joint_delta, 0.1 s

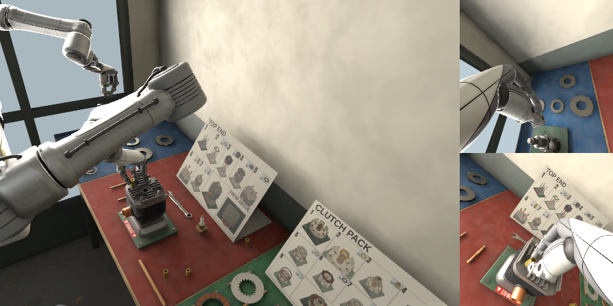R joints 111 24 -101 123 -120 75 -52, 430 44 1047, 0 1 -100, 100 6 0, 1, tips 16 38 134, 18 62 135, 7 47 77, -11 43 69. L joints 88 105 -84 122 -109 69 -107, 504 439 1169, 0 0 -100, -87 -50 0, 0, tips 19 -44 122, 20 -58 123, 7 -47 74, -11 -45 65. Torso joints 818. Base. Camera 154 -748 1757, 53 62 -58, 80 -59 11

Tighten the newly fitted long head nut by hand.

R484438524415629632668499t501516494i502484494m500500497r500500497 Lt500498499i501502499m500500500r500500501 B500500500
